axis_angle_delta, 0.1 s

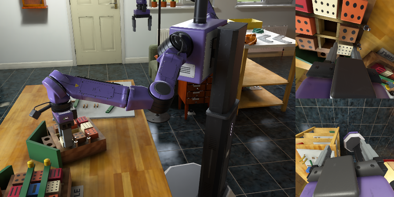R 529 -244 278, 0 0 -100, -62 -79 0, 94. L 245 711 69, -1 0 -100, -88 47 1, 44. Base. Camera -406 1239 596, 47 -78 -42, -86 -52 0

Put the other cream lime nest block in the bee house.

right position: 0.0 0.0 0.0
left position: 0.0 0.0 -0.1; rotation: 0.32 -0.75 0.58 0.1; gripper: 3.9
base: 0.0 0.0 0.0
